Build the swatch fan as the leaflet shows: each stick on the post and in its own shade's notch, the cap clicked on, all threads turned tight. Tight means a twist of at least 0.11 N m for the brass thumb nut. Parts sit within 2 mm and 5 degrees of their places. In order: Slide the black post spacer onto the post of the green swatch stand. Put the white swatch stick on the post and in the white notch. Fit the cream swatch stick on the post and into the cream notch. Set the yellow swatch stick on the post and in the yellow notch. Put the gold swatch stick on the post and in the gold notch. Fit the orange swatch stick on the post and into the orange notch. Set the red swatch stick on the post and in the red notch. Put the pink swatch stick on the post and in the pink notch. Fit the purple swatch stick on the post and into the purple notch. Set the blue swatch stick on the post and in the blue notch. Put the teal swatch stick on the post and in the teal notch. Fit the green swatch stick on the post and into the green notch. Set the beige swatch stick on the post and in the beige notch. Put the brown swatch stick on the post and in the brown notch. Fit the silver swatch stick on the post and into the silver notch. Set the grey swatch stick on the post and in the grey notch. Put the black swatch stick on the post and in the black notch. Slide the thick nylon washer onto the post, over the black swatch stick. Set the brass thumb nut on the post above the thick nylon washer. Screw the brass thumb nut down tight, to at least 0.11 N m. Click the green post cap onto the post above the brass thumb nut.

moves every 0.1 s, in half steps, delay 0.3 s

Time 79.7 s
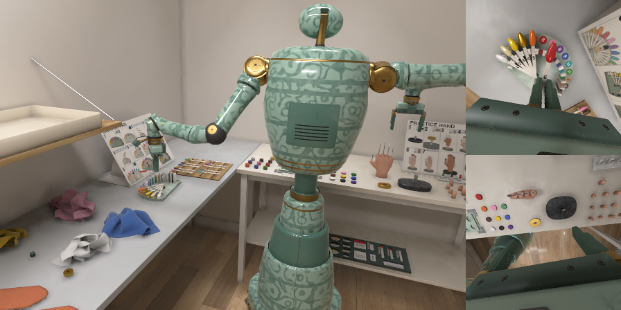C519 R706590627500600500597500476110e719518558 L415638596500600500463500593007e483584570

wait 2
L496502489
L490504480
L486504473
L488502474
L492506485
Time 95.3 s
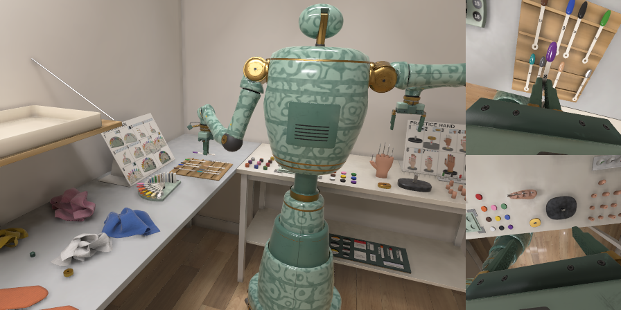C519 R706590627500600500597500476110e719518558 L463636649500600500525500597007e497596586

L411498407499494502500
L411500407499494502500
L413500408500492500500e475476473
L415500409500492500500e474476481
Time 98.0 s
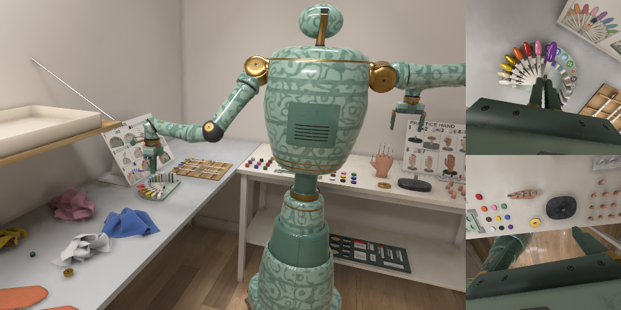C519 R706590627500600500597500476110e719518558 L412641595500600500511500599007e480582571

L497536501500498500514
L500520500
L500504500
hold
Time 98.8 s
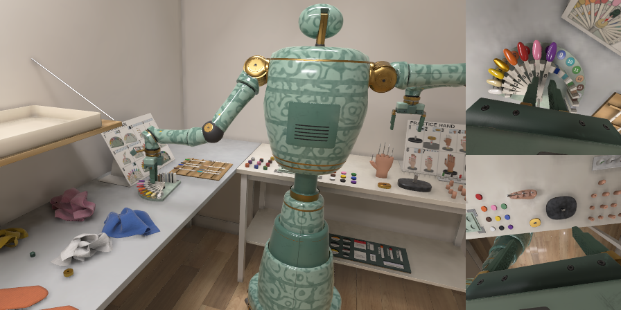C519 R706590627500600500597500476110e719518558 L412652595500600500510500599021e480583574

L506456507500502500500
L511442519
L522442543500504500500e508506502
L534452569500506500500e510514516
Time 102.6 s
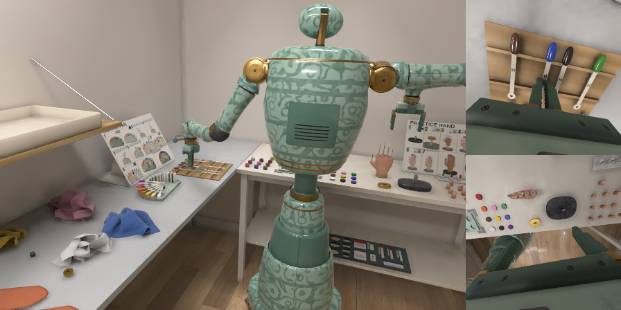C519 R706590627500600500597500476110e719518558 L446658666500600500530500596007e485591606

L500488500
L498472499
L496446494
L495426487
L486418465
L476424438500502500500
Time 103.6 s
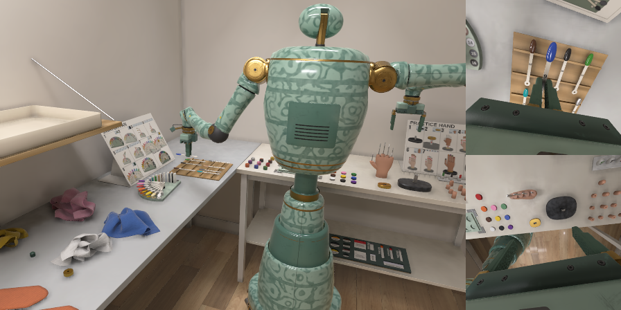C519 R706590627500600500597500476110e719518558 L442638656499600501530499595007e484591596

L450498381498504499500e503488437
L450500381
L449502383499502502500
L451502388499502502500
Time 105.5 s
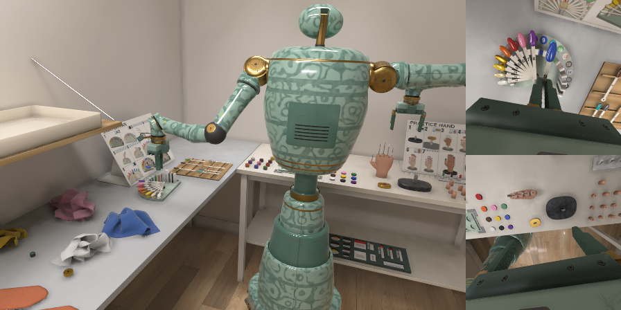C519 R706590627500600500597500476110e719518558 L418638600500600500535500594007e482582569

L486506493
L495510497
L500514500
L500518500
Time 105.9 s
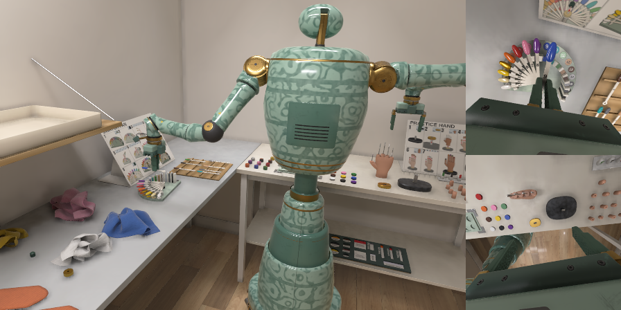C519 R706590627500600500597500476110e719518558 L413639598500600500535500594007e479581570

L500532500
L500544500
L500544500
L497534501502500501514
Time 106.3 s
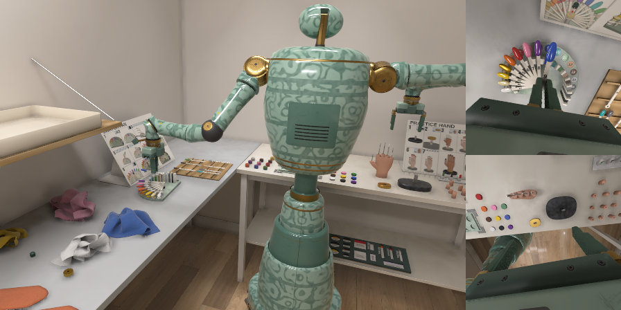C519 R706590627500600500597500476110e719518558 L413643598500600500535500594007e479582571

L498518499
hold
hold
hold
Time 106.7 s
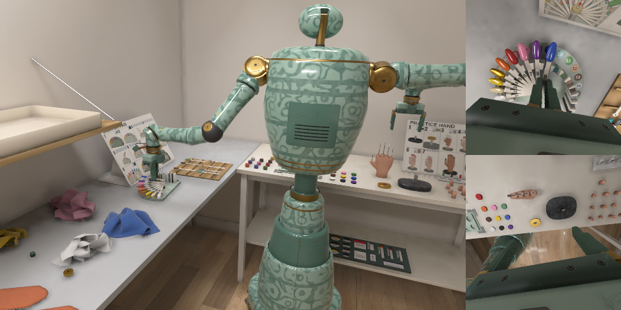C519 R706590627500600500597500476110e719518558 L413651598500600500535500594021e479582573

hold
hold
L500486500
L504470502e505502498
L512450508
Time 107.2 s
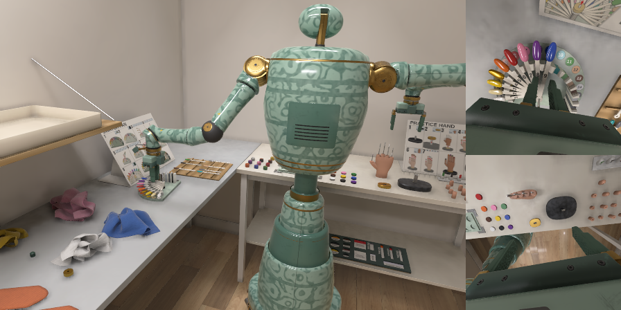C519 R706590627500600500597500476110e719518558 L413651598500600500535500594021e479583573

L527440517
L554444536
L580458556498498499500
L598478569499496497500
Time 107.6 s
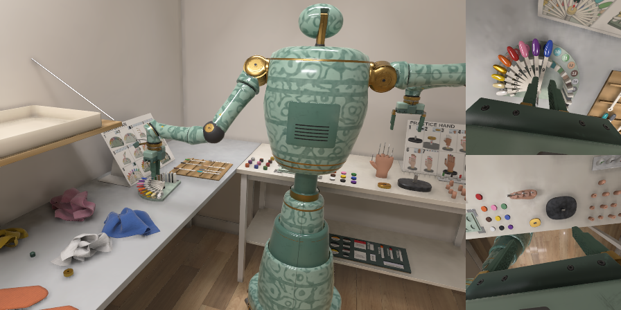C519 R706590627500600500597500476110e719518558 L415642600500600501535500594021e482583571

L608492575501496498500
L612500577501496498500e552532511
L612502577e551532519
L609506578501496498500e546530524
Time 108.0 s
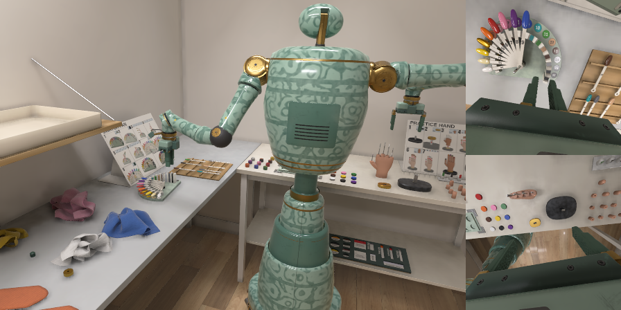C519 R706590627500600500597500476110e719518558 L434636613499600500533500595021e491588569

L609512578e546528529
L608524575501496498500e550526535
L600536569
L576552554501498498500
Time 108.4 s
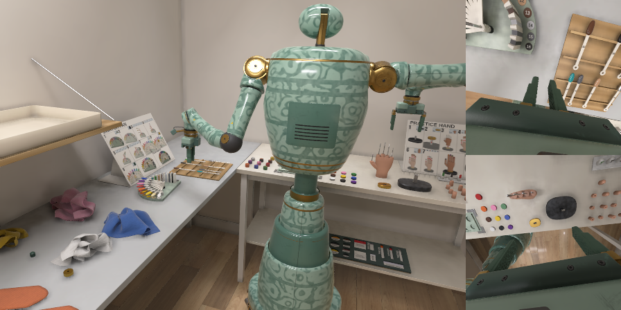C519 R706590627500600500597500476110e719518558 L457637629499600500530500595021e501594573

L549562537501498498500
L523554517
L506536505
L500518500
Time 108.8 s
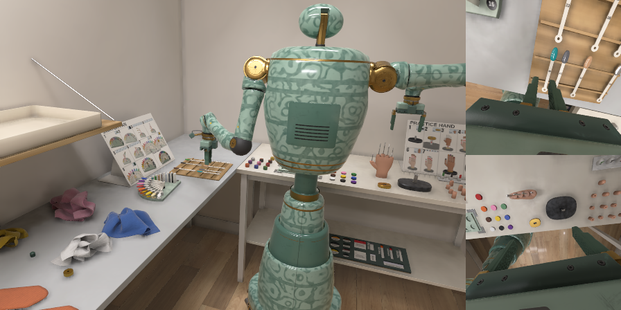C519 R706590627500600500597500476110e719518558 L473647641499600500529501596021e510598579

hold
hold
hold
hold
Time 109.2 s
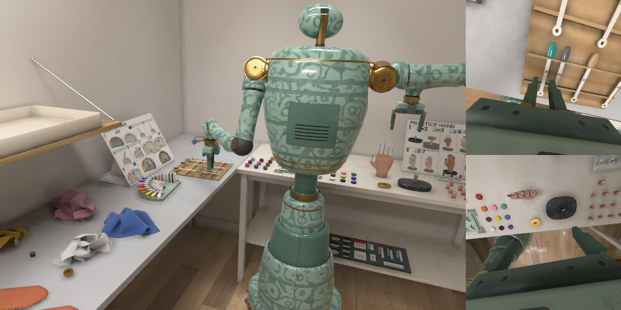C519 R706590627500600500597500476110e719518558 L474652641500600500529500596021e511598579

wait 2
L501512503
L501524503
L501530503
L499528502500502500500
hold
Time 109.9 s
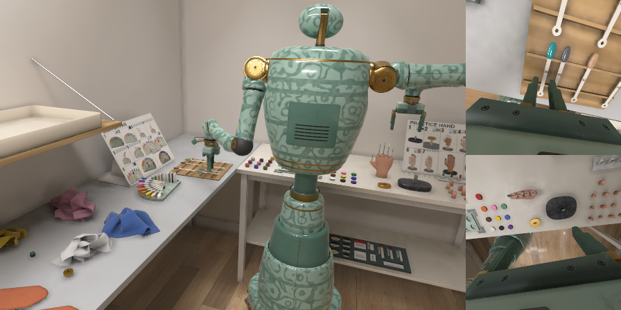C519 R706590627500600500597500476110e719518558 L474654642500600500529500596021e510598579

L498504499500500500486
hold
L497500501
L499500502500500500497
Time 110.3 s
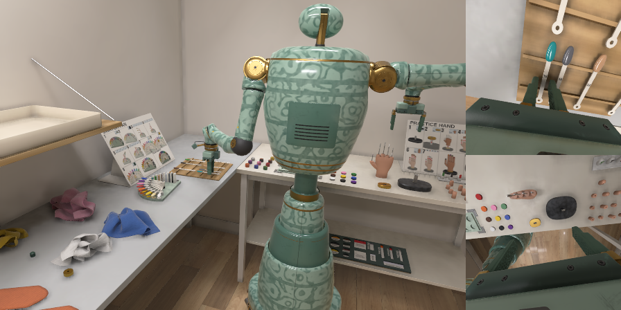C519 R706590627500600500597500476110e719518558 L474658642500600500529500596021e510598579

hold
hold
hold
hold
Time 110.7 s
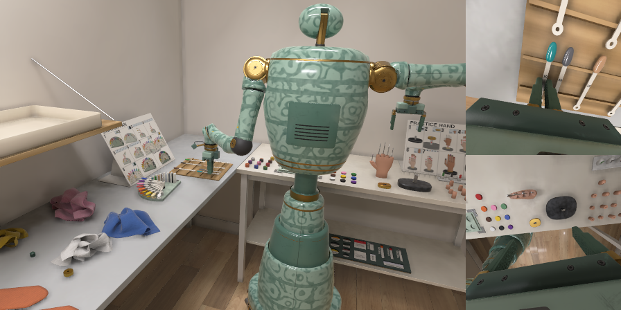C519 R706590627500600500597500476110e719518558 L474658642500600500529500596007e510598579

L500488500
L499474497
L495450496
L489430490500502500500
L473420478500506500500
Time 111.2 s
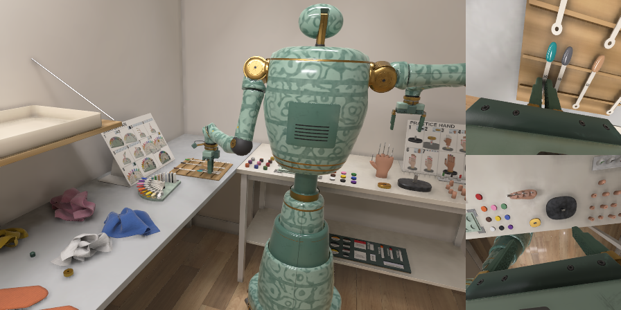C519 R706590627500600500597500476110e719518558 L474656642500600500529500596007e510598579

L453422464500508500500
L428442446498512499500
L412466434498514499500
L400486426498516499500
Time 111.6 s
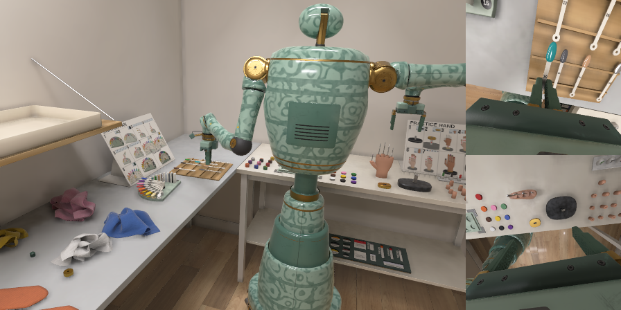C519 R706590627500600500597500476110e719518558 L469640638500600501532500595007e507597578

L398494425500516500500
L398498425499516502500e461474475
L401500424499516502500e462476482
L403500425499516502500e459474487
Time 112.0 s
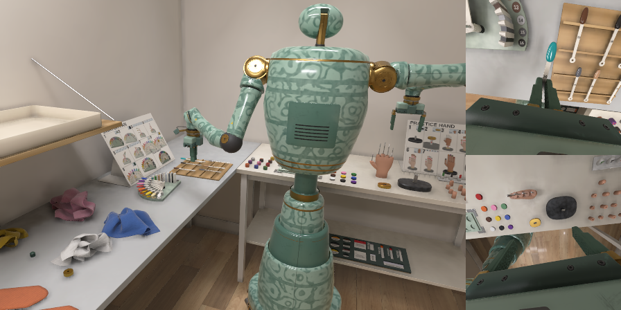C519 R706590627500600500597500476110e719518558 L449636623501600500542499591007e496591570

L406500431499516502500e460474492
L421502443499512502500
L441506457499508502500
L465508472499506502500
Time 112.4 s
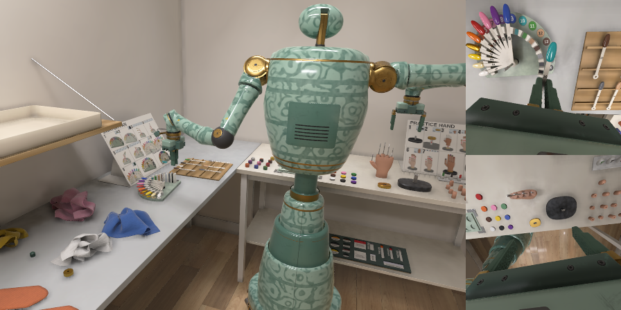C519 R706590627500600500597500476110e719518558 L428636608501600500553499585007e488586568

L483508485
L494506495
hold
hold
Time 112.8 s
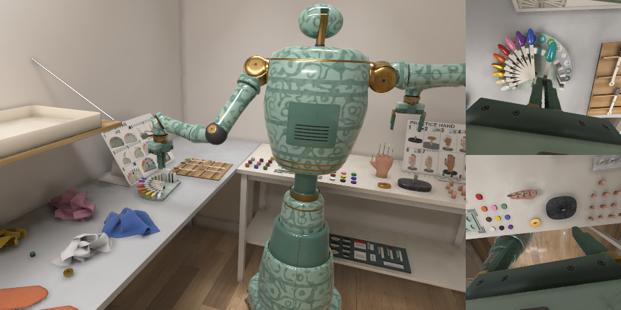C519 R706590627500600500597500476110e719518558 L420638601501600500556500583007e483583568

hold
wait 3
L490500498
L478502496
L473504496
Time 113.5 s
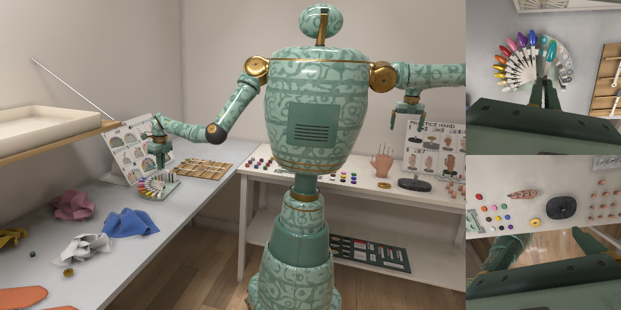C519 R706590627500600500597500476110e719518558 L420638601500600500556500583007e483583568

L476504495
L484506497
L494510499
L499514502
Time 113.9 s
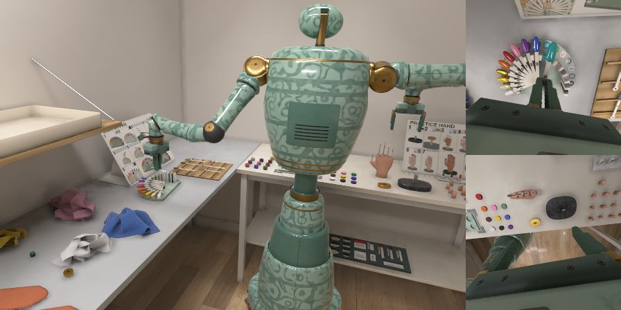C519 R706590627500600500597500476110e719518558 L415639600500600500556500583007e480582570

L500518500
L500530500
L500542500
L498540499
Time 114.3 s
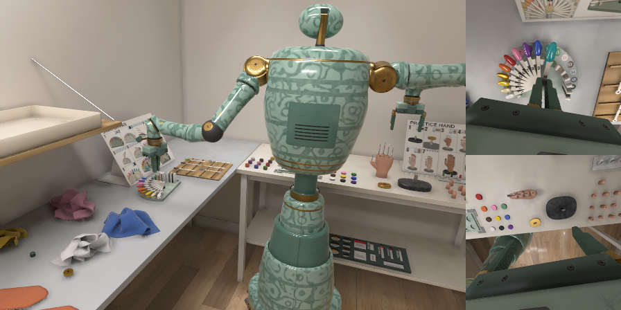C519 R706590627500600500597500476110e719518558 L414642600500600500556500583007e479582571

L498530499500500500514
L500516500
hold
hold
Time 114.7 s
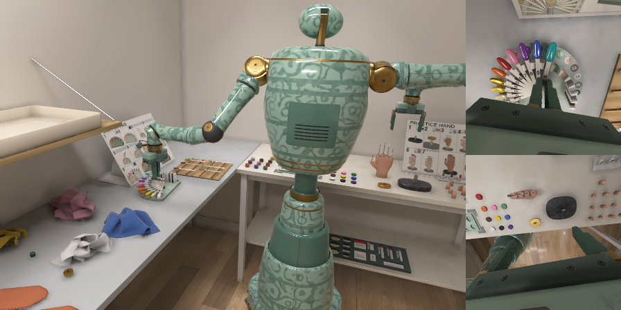C519 R706590627500600500597500476110e719518558 L414650600501600500556500583021e479583573

hold
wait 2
L500488500
L502474501
L505454509
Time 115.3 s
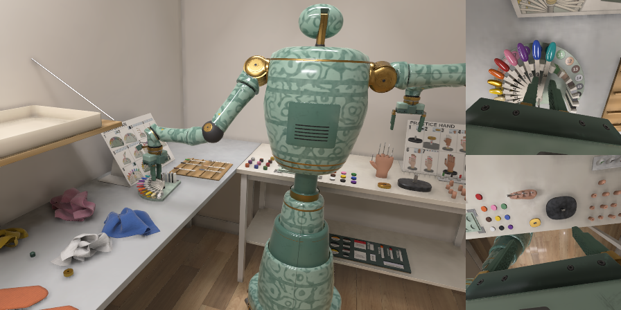C519 R706590627500600500597500476110e719518558 L414650600501600500556500583021e479583574

L511442523500498500500e504502495
L524444551500496500500e506508510
L538458580500492500500
L545476601500490500500
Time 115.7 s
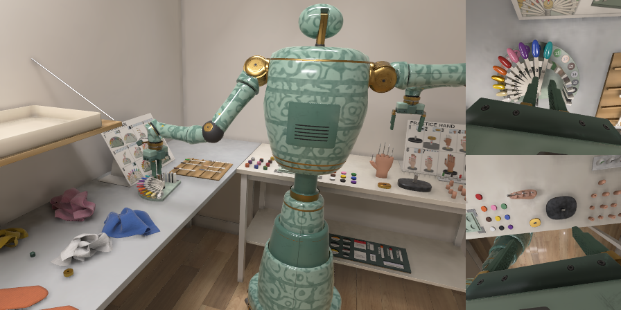C519 R706590627500600500597500476110e719518558 L415642602500600500556500583021e480583572

L549492612501488498500
L550498614501488498500e503520559
L552500615501490498500e504520566
L551500613501490498500e504518566
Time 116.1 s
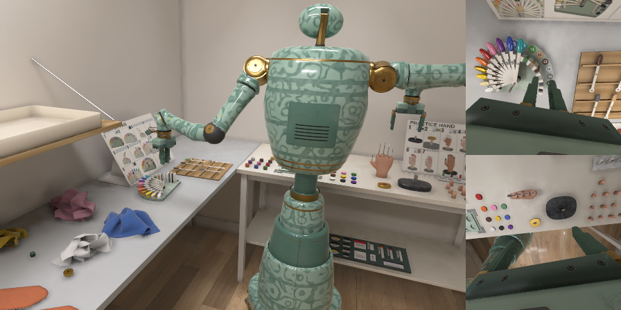C519 R706590627500600500597500476110e719518558 L424636622500600500550500587021e481586578

L550500614500488500500e504514571
L550500614500488500500e506510576
L552500615503488499500e509506579
L550504614503488499500e512502583
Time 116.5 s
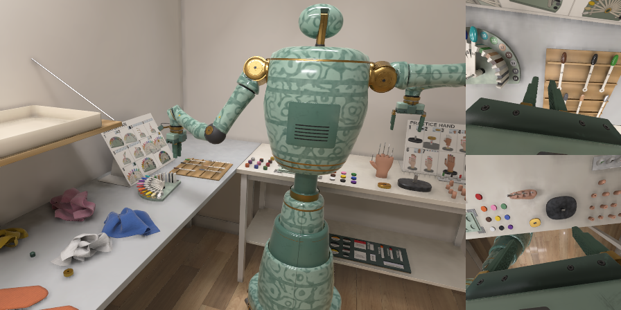C519 R706590627500600500597500476110e719518558 L436636649500600499542501591021e482589593

L551512613501490498500
L549524607501490498500
L543538600503490499500
L531552574502492501500
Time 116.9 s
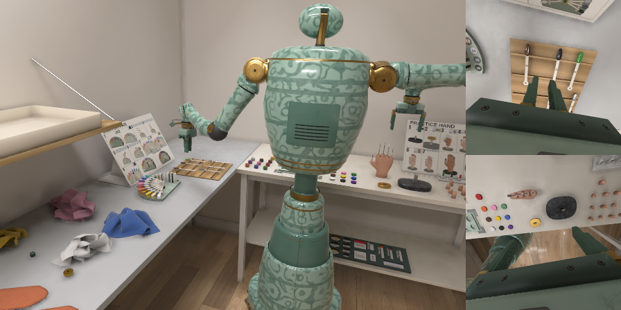C519 R706590627500600500597500476110e719518558 L445637670500600499535501593021e484590610

L520560547502496501500
L508552519
L502536505
L499518497
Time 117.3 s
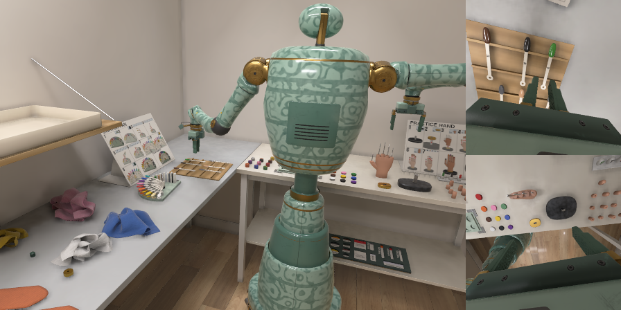C519 R706590628500600500597500476110e719518558 L452647686500600499530501595021e486588623

hold
hold
hold
hold
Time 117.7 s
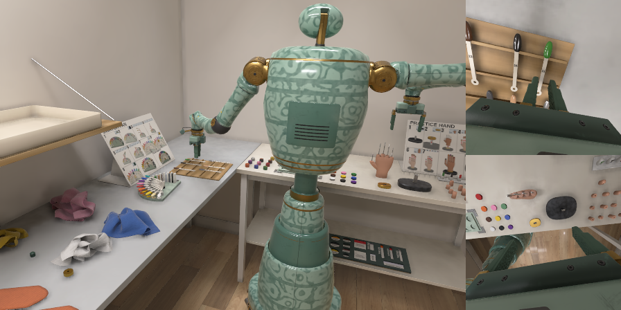C519 R706590627500600500597500476110e719518558 L453652687500600500530500595021e486587624

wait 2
L501512498
L499524497500498500500
L499530497
L499526497
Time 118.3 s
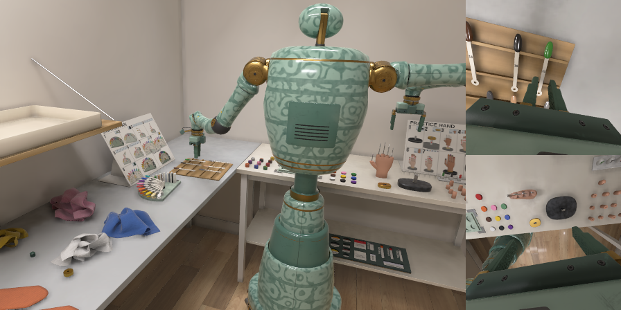C519 R706590627500600500597500476110e719518558 L453653687500600500530500595021e487588624

L501516498
L500504500500500500486
hold
L497498501
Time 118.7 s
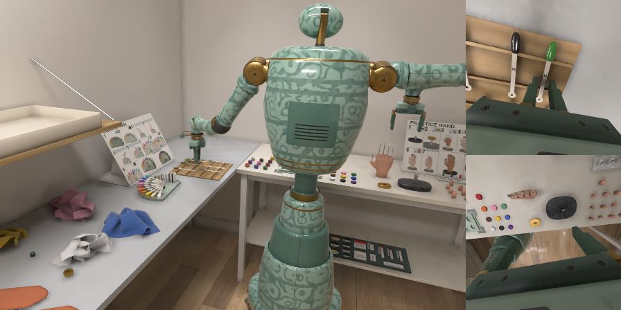C519 R706590627500600500597500476110e719518558 L453658686500600500530500596021e487587624

L497500501500500500497
hold
hold
hold
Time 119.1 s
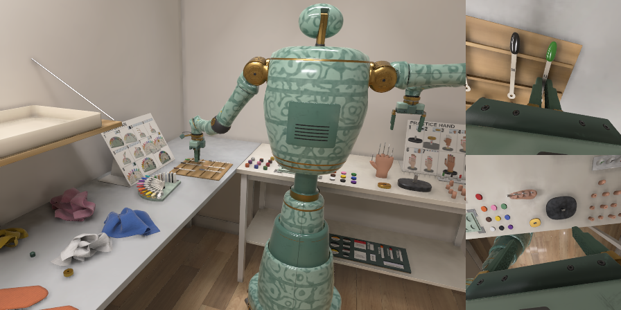C519 R706590627500600500597500476110e719518558 L452658687500600500530500596007e486587625

hold
L500486500
L501468498
L499442493500502500500
L493422481500504500500
L485416457500508500500
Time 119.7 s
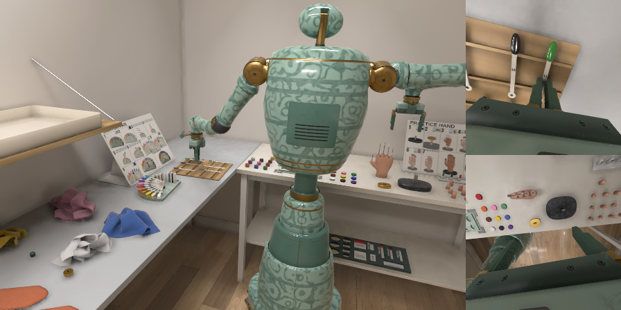C519 R706590627500600500597500476110e719518558 L452655687500600500530500596007e486587624

L476426429500512500500
L466450400498518499500
L456474382498522499500
L454490372498524499500
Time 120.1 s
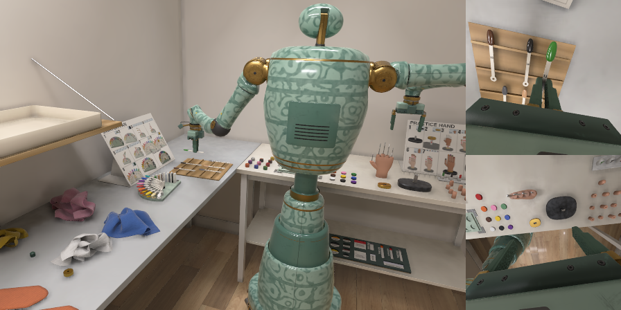C519 R706590628500600500597500476110e719518558 L450639679500600501535499594007e486590616

L454498372497524501500
L454500372497524501500
L454500372498524499500
L452500371498524499500
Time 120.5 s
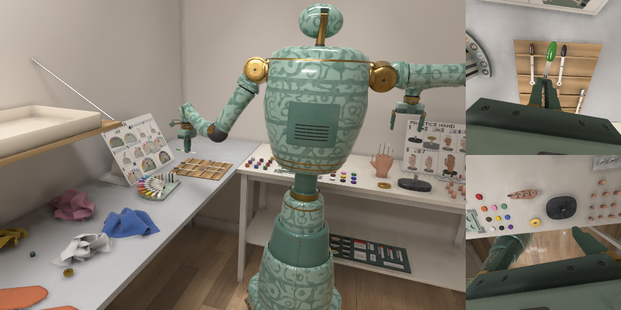C519 R706590627500600500597500476110e719518558 L440636653500600501549500587007e483590596

L453500374499524502500
L455500375499522502500e507482430
L457502380497522501500e507482443
L463504401498518499500
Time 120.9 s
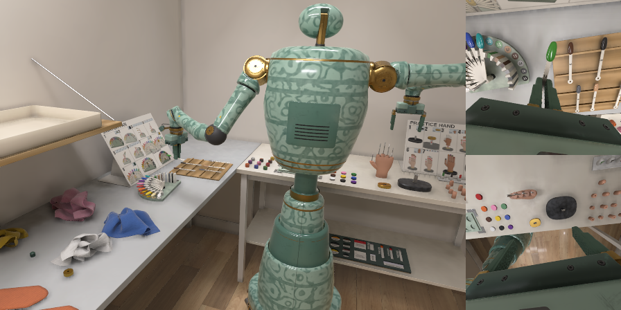C519 R706590627500600500597500476110e719518558 L430636626500600501564500577007e483587577

L471506422500514500500
L481508451499510502500
L490508475
L497506492
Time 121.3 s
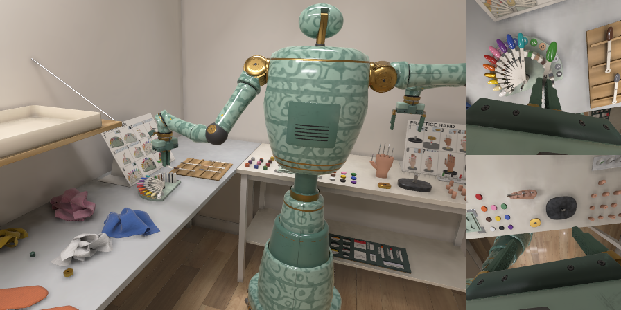C519 R706590627500600500597500476110e719518558 L422637604500600501574499567007e484583567

hold
hold
hold
hold
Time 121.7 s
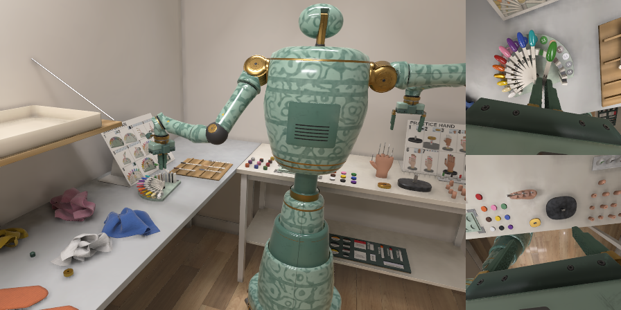C519 R706590627500600500597500476110e719518558 L421638602500600500575500567007e484582566

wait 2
L488502501
L479502501
L474502503
L475504501
L482508500
